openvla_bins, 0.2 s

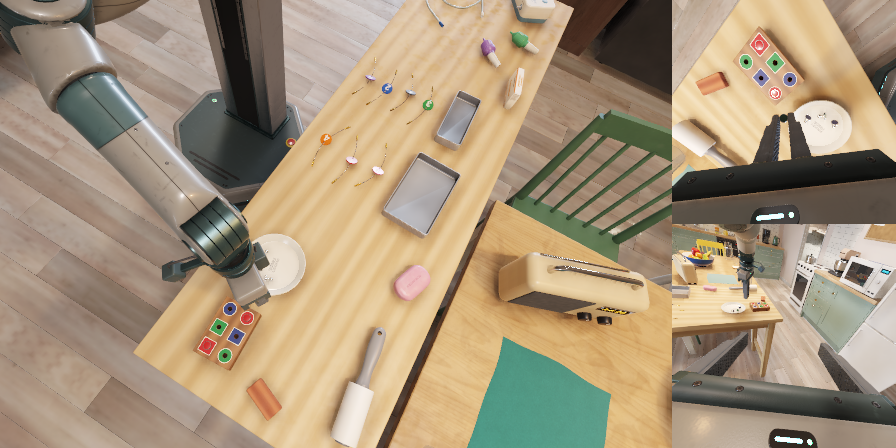R -627 -290 631, 42 90 9, -84 42 -35, 128. L -150 136 714, 4 49 87, -49 -75 44, 15. Camera 802, 10 -39 -92

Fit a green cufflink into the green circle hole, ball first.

128 128 128 128 128 128 255 115 151 118 110 86 128 0
